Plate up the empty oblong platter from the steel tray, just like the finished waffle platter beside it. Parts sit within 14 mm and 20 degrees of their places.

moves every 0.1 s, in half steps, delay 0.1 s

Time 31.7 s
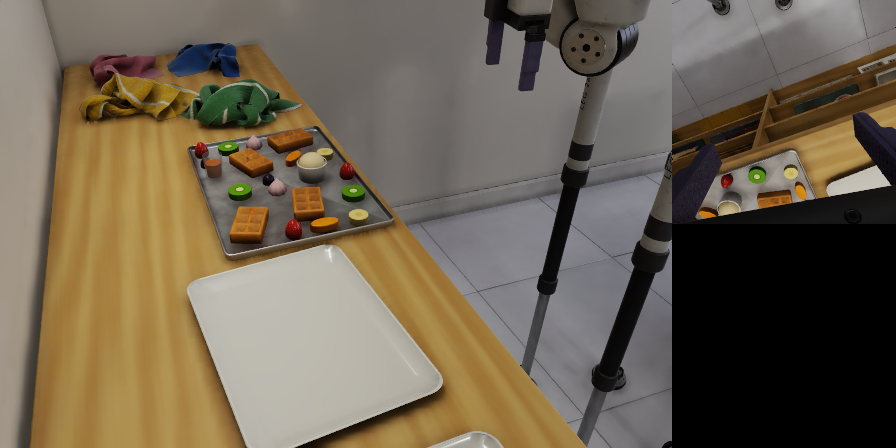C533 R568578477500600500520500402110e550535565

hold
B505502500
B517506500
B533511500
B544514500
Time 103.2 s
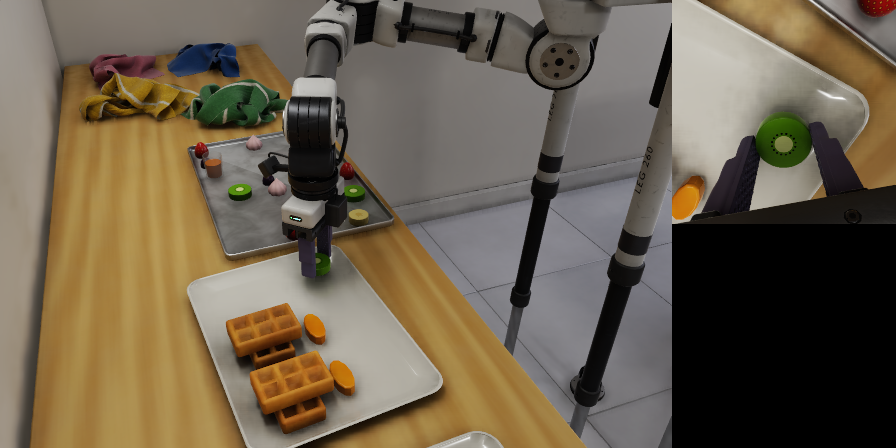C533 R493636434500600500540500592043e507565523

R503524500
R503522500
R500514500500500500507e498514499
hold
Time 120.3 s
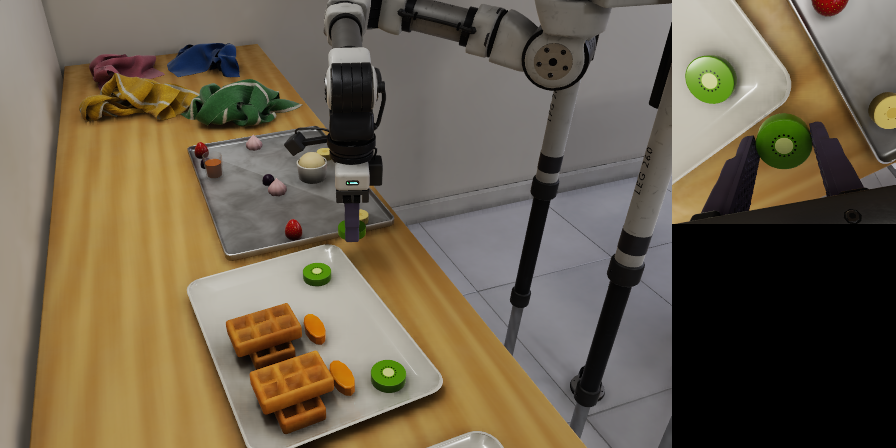C533 R507629446500600500498500600043e511563536

R499510391
R499514391500498500500
R499518401
R500520414
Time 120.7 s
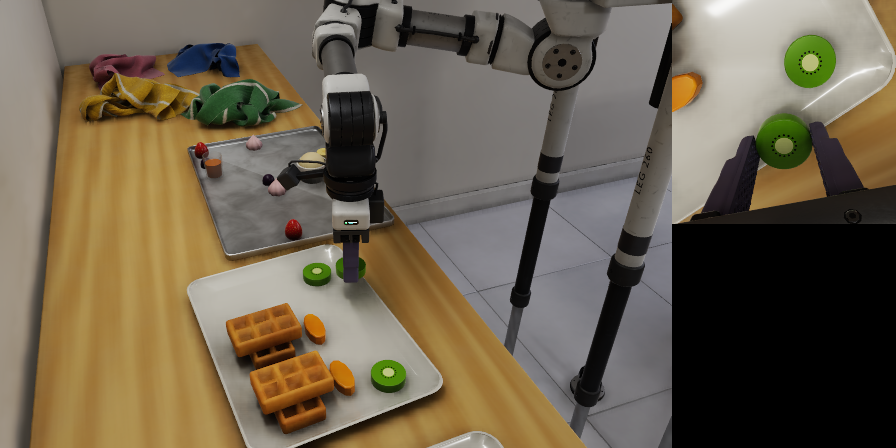C533 R506631423501600500498500600043e506565513

R499520443
R499518467
R499512487
hold
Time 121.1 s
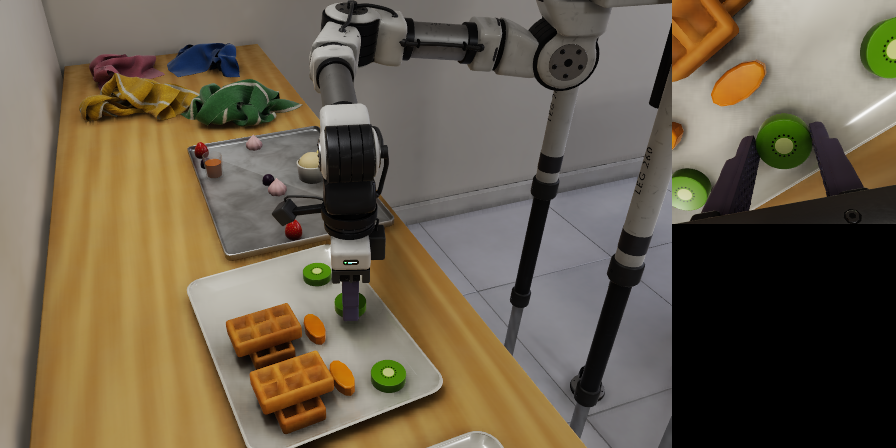C533 R506635410501600500498500600043e506568500

hold
hold
hold
R497512500
R496524499
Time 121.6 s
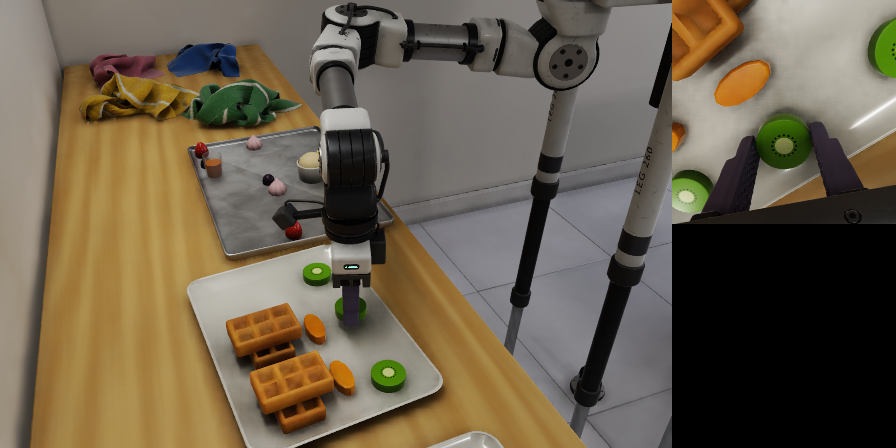C533 R506636409500600500497500600043e506569500

R496524499
R498514499500500500507
R500506500
hold
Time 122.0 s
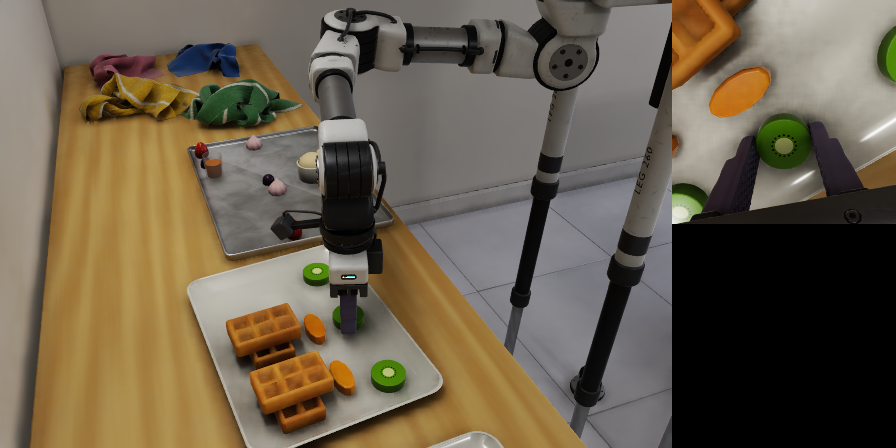C533 R505640409500600500498500600043e506571499

hold
hold
hold
hold
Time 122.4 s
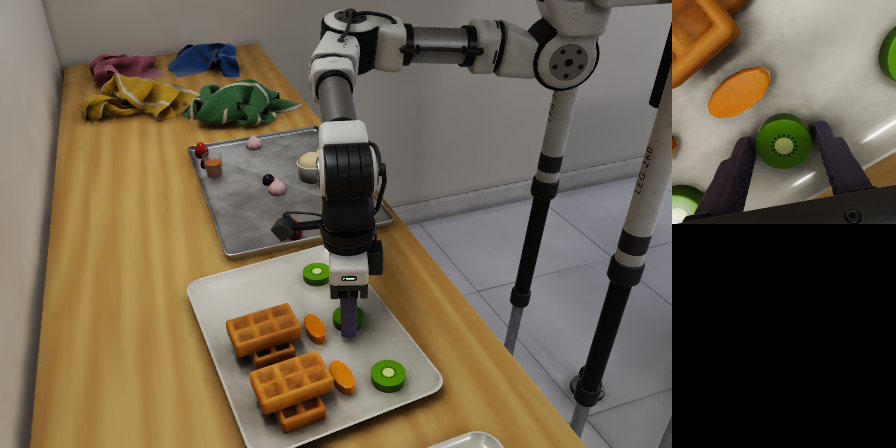C533 R505640409500600500498500600050e506571499

hold
R500488500
R500472503
R498450516
R496434534
R492434563
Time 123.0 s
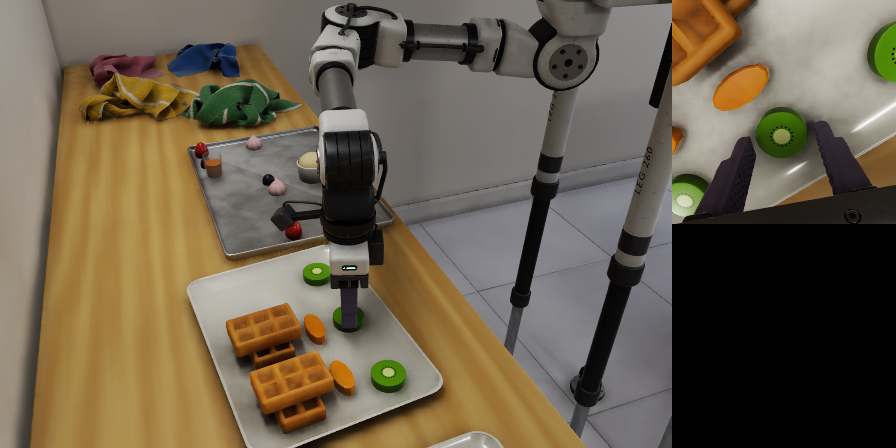C533 R505635410500600500497500600050e506568501

R491442589500500500494
R488456607e510480607
R488464611e516484612
R489472612e522492611
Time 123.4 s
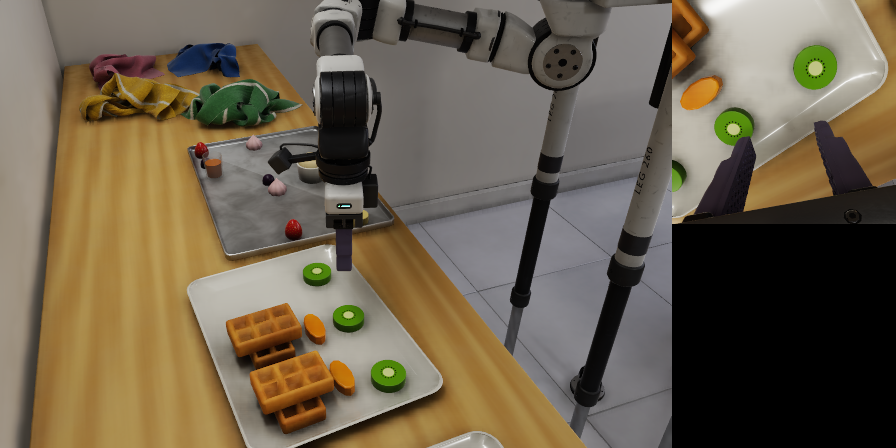C533 R503623427500600500498500600050e507561518

R489476612
R490480615
R487484616
R487486616
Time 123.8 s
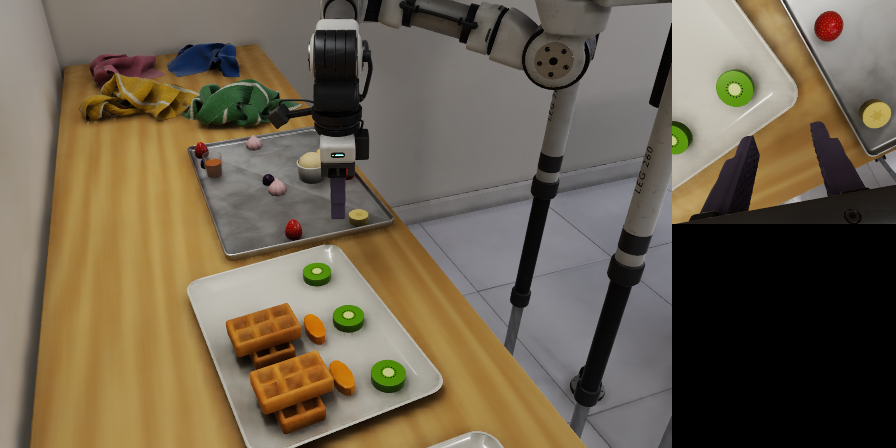C533 R501618450500600500497500600044e513559540

R488490617
R488492617
R488496617
R488500617e570516584
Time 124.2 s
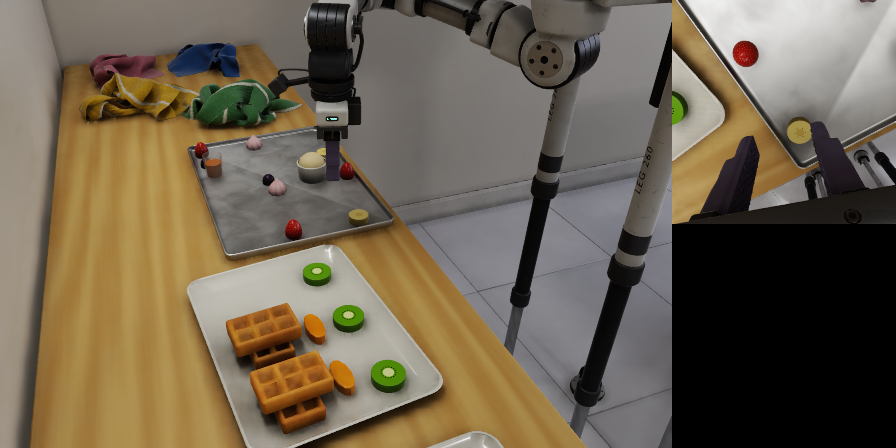C533 R499615474500600500497500600044e525559561

R490504615e572522578
R490508615
R490510615
R488518614
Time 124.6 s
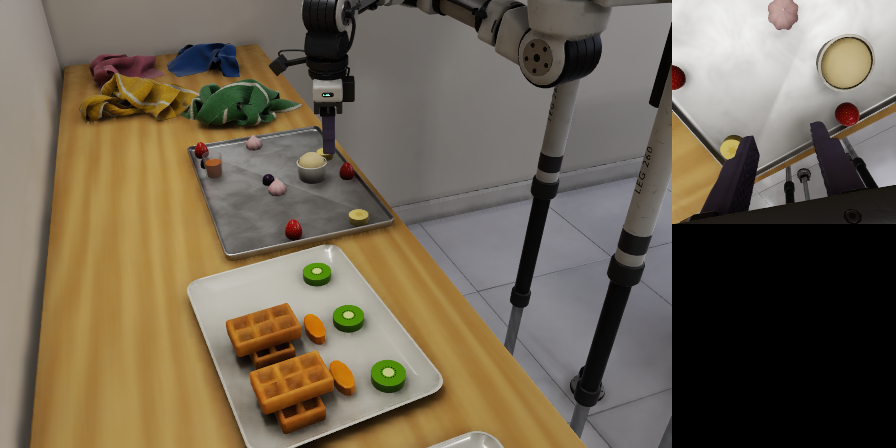C533 R497616498500600500497500600044e541563578

R488524614
R489536610
R491544604
R492558585
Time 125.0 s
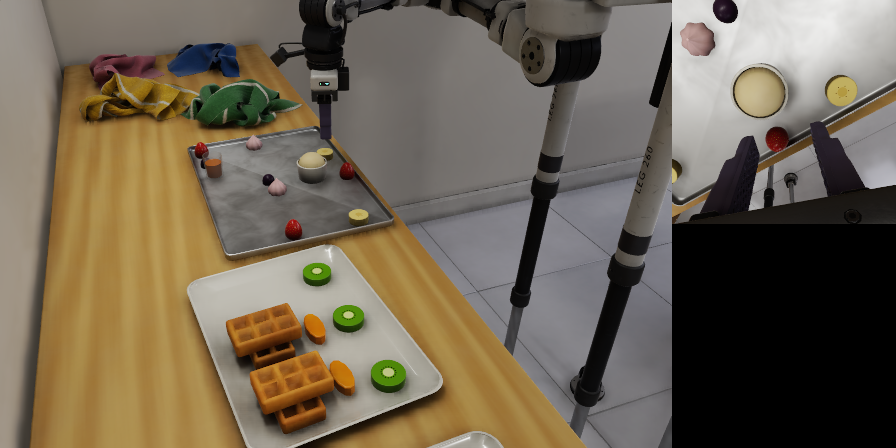C533 R495622524500600500497500600044e560569590

R492564563e534538517
R495556535e516536509
R500538514
R500518503
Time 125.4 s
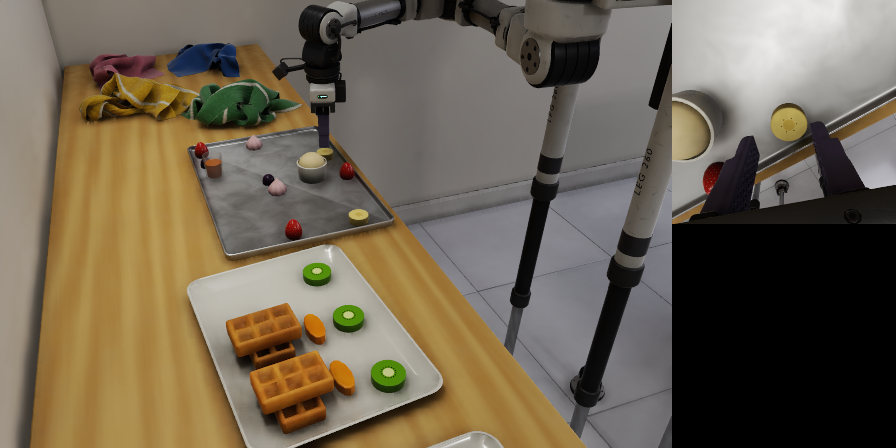C533 R493633536500600500497500600044e564575592

hold
hold
hold
hold
hold
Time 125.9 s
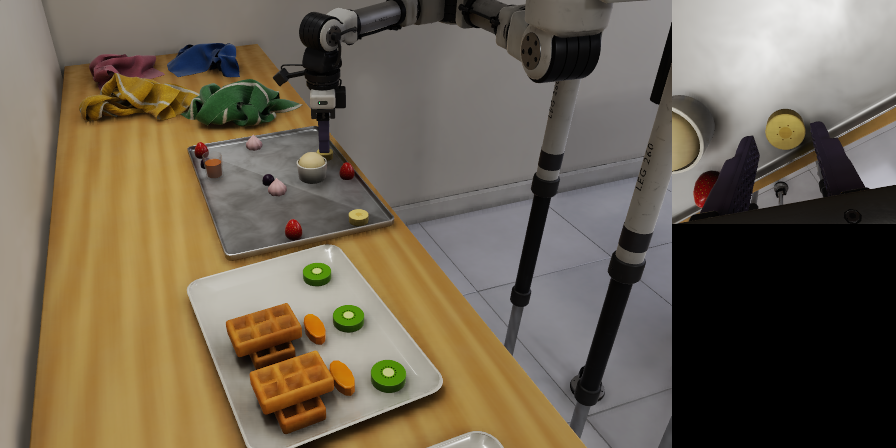C533 R493635536500600500497500600044e565576592

R501514498
R501528498
R500528500
R498518499
R500508500
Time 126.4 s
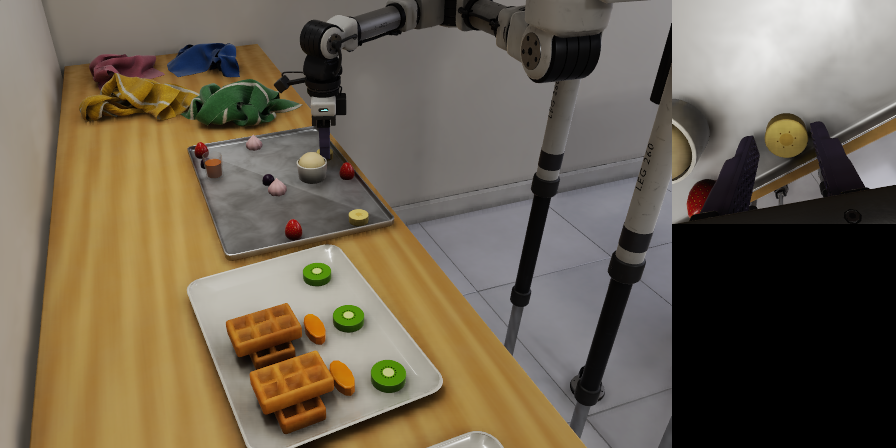C533 R494639536500600500497500600044e564578592

hold
hold
R500500500500500500492
hold
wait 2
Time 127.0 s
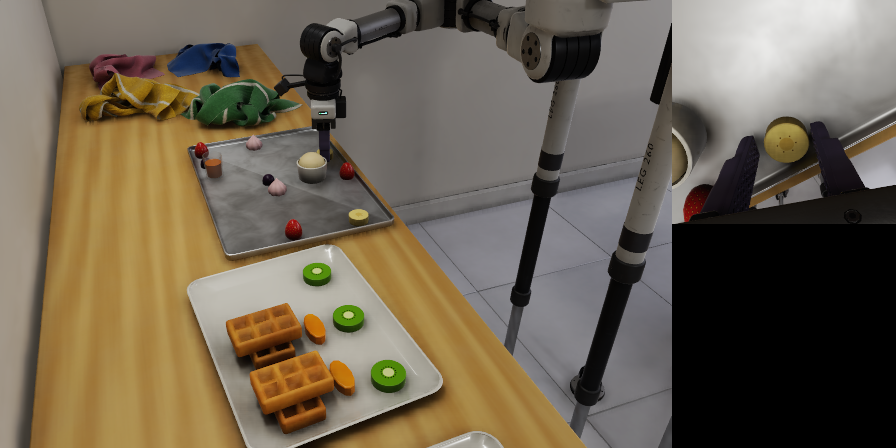C533 R494640536500600500497500600044e564578592

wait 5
R500500500500500500497
hold
hold
hold
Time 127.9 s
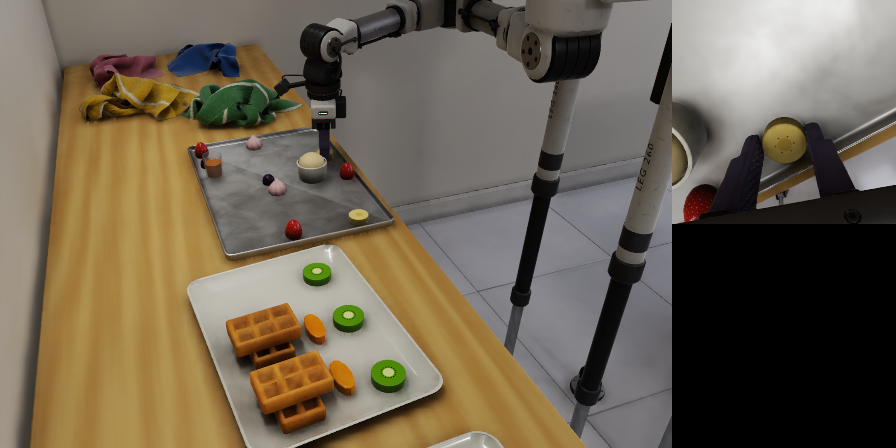C533 R494640536500600500497500600035e564578592

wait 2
R500488500
R500472497
R502448487500502500500
R504430471500504500500
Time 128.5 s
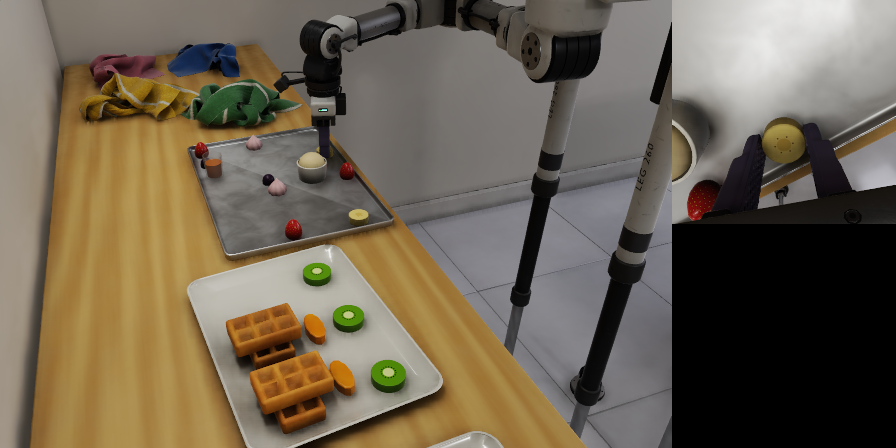C533 R493637536500600500497500600034e564577592

R508428444500508500500
R511438419500510500500
R513454399500510500500
R513466392500508500500
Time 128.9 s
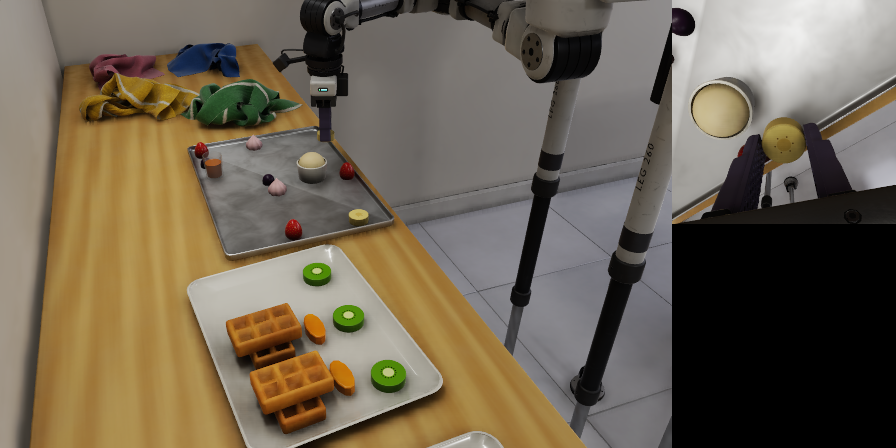C533 R495624525500600500502500600034e559569590

R515478388498508499500
R515486388498510499500e425490450
R515494386498510499500
R515498386500508500500
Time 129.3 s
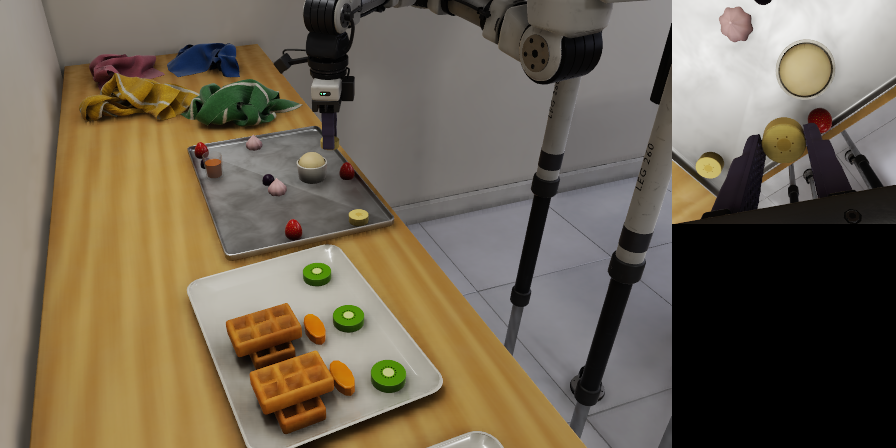C533 R498618502500600500509500600034e544565580

R515502386500508500500
R516504387500510500500
R515506386499510502500
R515508386497510500500
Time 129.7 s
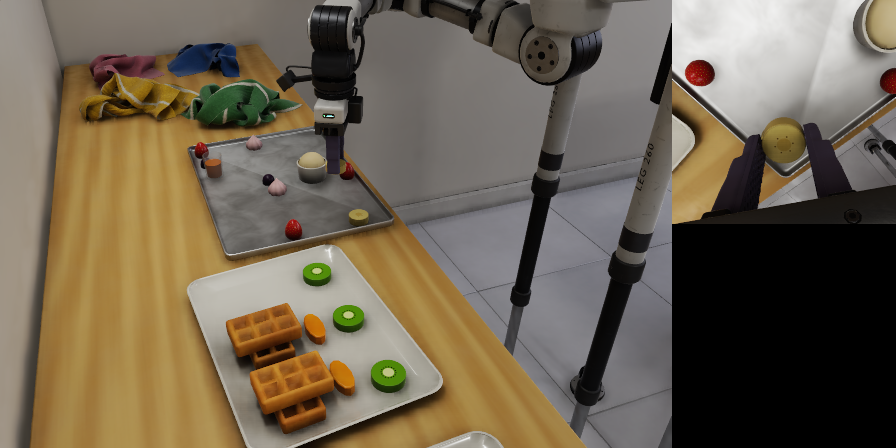C533 R501619479500600501515499599034e527562565

R515510388498510499500
R515512388500510500500e446506400
R515514388500508500500e452508395
R515518388499508502500
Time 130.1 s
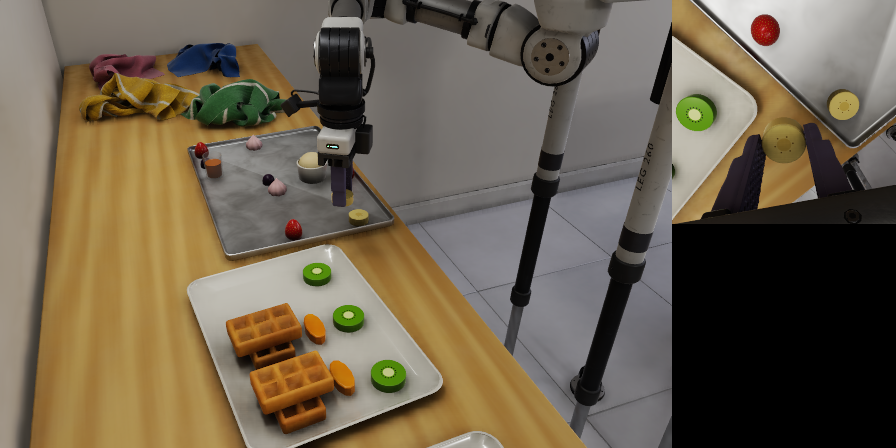C533 R504621456500600500523499597034e515561545

R515520388499510502500
R515520388500510500500
R515522388498508499500
R515524388497508500500
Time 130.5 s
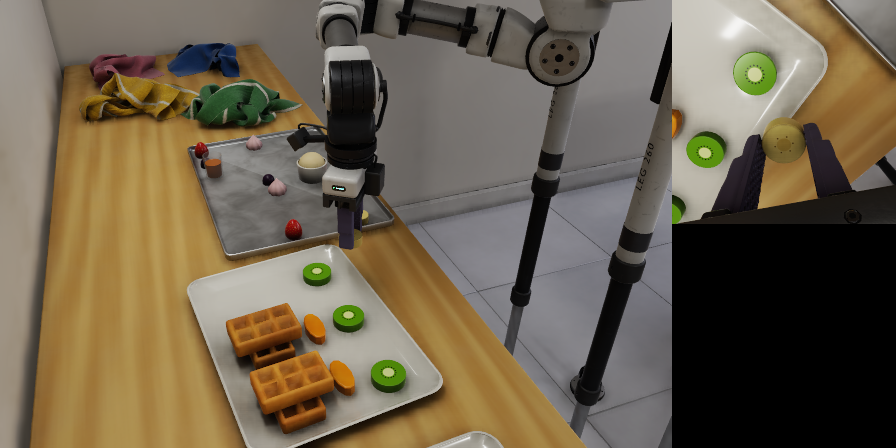C533 R507624432500600501529499596034e507562523

R516526391499510502500
R515528393500510500500
R513530402500508500500
R511530415499508502500
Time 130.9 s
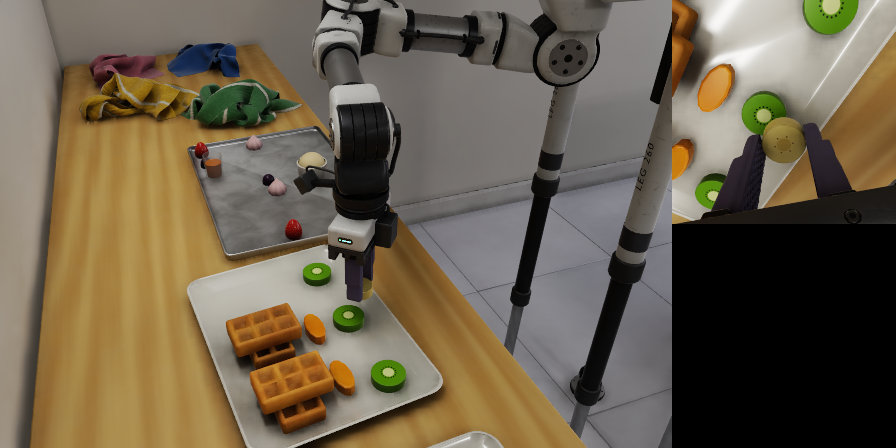C533 R510630410501600501535499594034e506565500

R507526441499508502500
R504520466
R501512488
hold
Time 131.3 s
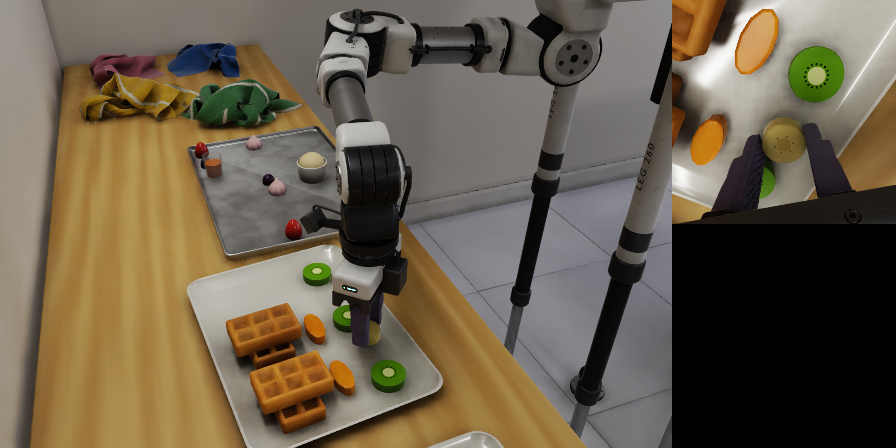C533 R511635396500600501540499592034e508568486

R500500500500502500500
hold
hold
hold
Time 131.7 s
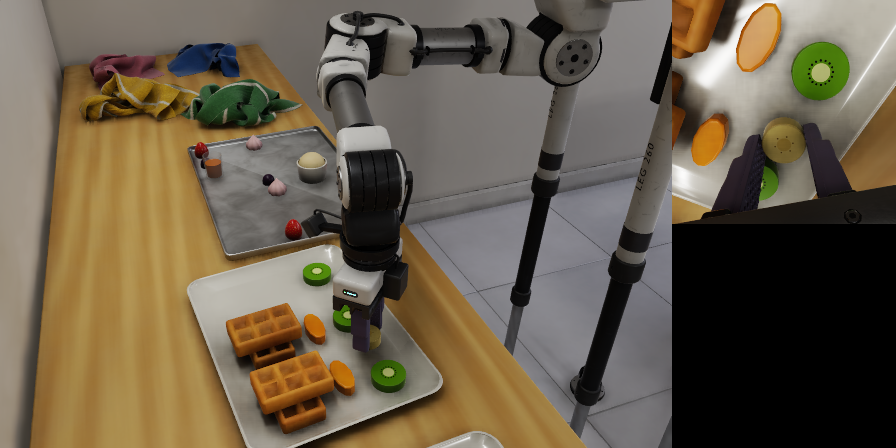C533 R511636396500600500541500591034e508568486

R500512500
R502524501
R502526501
R500516500498500499508
